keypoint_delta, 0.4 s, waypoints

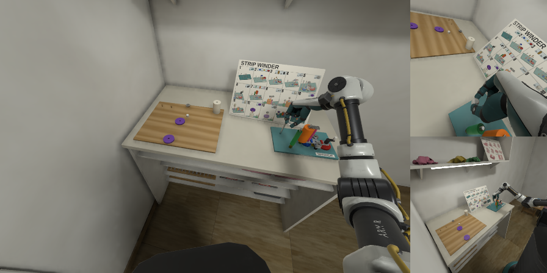R 360 445 504, -19 98 -10, -46 0 89, 4, tips 15 34 124, 16 60 126, 7 45 64, -10 42 57, -22 41 52. Base. Head -8 43. Camera 598, 0 72 69, 100 0 0

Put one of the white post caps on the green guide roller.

R551488487500499502503499493t500507498i501493498m500500500r500500500l501499501 B500500500
